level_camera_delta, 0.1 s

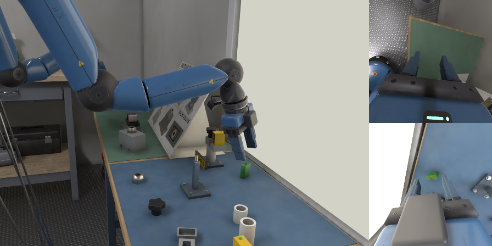R 180 322 826, 30 95 9, -59 26 -77, 56. L -355 285 1410, 23 90 37, 91 -34 26, 52. Base. Camera 410, 1 29 96, 100 -3 0

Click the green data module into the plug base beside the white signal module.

R509520503492497523500 L501500500500500500500 B500500500
